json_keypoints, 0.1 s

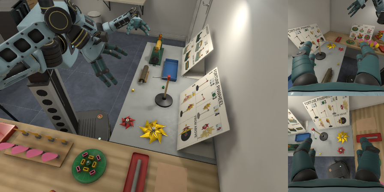R 338 -371 1185, 68 -6 -73, -36 -90 -25, 112, tips 19 -66 131, 19 66 131, -19 66 131, -19 -66 131. L 492 119 1096, -5 -99 -12, -100 5 7, 112, tips 19 66 131, 19 -66 131, -19 -66 131, -19 66 131. Base. Camera 337 -844 1535, 16 67 -73, 98 -17 6
{"right": {"points": [256.4, -363.7, 1273.0, 361.0, -311.7, 1201.6, 314.1, -430.2, 1168.2], "thumb": [18.6, -65.8, 131.2], "index": [18.6, 65.7, 131.2], "middle": [-18.6, 65.7, 131.2], "ring": [-18.6, -65.7, 131.2]}, "left": {"points": [498.7, 237.7, 1109.7, 426.7, 121.8, 1100.0, 557.9, 115.7, 1091.2], "thumb": [18.6, 66.1, 131.0], "index": [18.6, -66.2, 131.0], "middle": [-18.6, -66.2, 131.0], "ring": [-18.6, 66.2, 131.0]}, "base": [0.0, 0.0, 0.000]}

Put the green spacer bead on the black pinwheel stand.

{"right": {"points": [253.9, -363.9, 1273.4, 358.7, -311.9, 1202.3, 312.0, -430.4, 1168.8]}, "left": {"points": [496.8, 237.5, 1110.5, 424.7, 121.6, 1100.7, 556.0, 115.5, 1092.2]}, "base": [-10.0, 2.4, -0.084]}
